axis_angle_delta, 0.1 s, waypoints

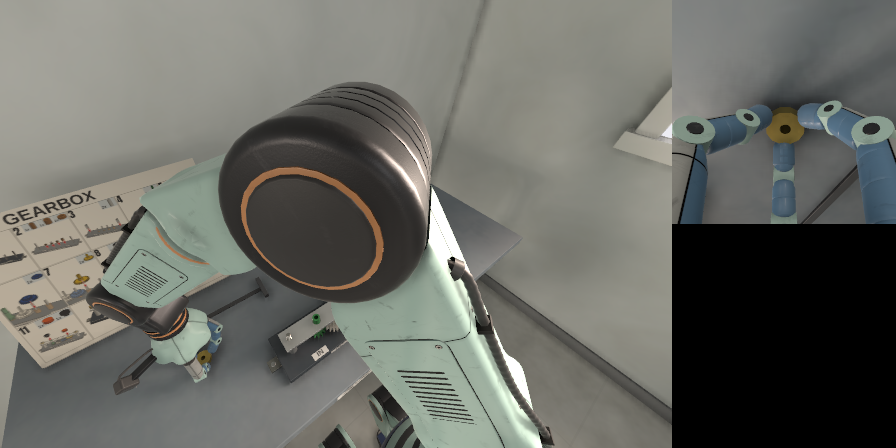R 355 263 17, -1 1 -100, 99 -12 -1, 24, tips 0 -19 146, 18 10 146, -18 10 146. Base. Camera 46 161 569, 58 -43 -69, -60 -80 0

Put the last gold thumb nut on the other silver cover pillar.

position: -0.3 -0.4 1.5; rotation: 0.05 -0.04 1.00 7.5; gripper: 0.9; thumb: 0.0 0.9 -0.3; index: -1.1 -0.7 -0.5; middle: 1.1 -0.6 -0.5
base: 0.0 0.0 0.0
